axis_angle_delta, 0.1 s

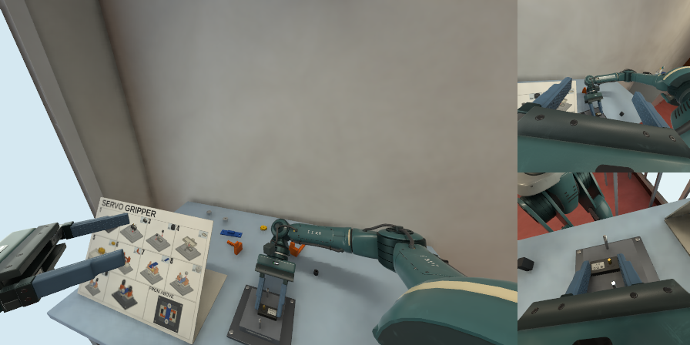R 351 -205 846, -57 59 -57, 72 70 1, 49. L 400 49 1164, 9 -99 -7, -99 -9 12, 110. Base. Camera 111 -44 1360, 81 -44 -39, -48 -88 0

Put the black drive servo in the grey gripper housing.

right position: 0.0 0.0 0.0; rotation: 0.57 -0.81 0.13 0.1; gripper: 5.9
base: 0.0 0.0 0.0
